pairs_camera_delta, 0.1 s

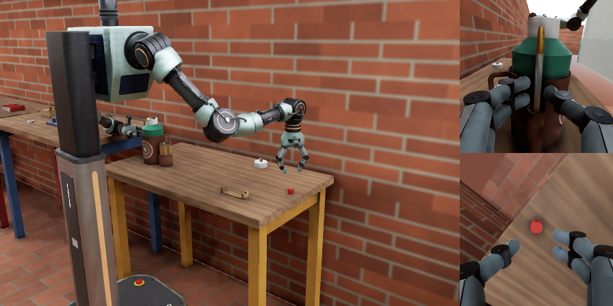R 237 58 1605, 2 96 29, -100 4 -7, 39, tips 0 -29 146, 12 27 146, -12 27 146. L -422 -94 2072, 78 17 -60, -63 23 -74, 16, tips 0 18 145, 12 -15 147, -12 -15 147. Base. Camera 623, -1 -96 -28

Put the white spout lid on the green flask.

R: position x=+0 y=+0 z=+0 grip=+1 thumb thumb_x=+0 thumb_y=-1 thumb_z=+0 index index_x=+0 index_y=+0 index_z=+0 middle middle_x=+0 middle_y=+0 middle_z=+0 | L: position x=+0 y=+0 z=+0 grip=+4 thumb thumb_x=+0 thumb_y=+2 thumb_z=+0 index index_x=+0 index_y=-3 index_z=+0 middle middle_x=+0 middle_y=-3 middle_z=+0 | base forward=+0 left=+0 turn_left=+0.0
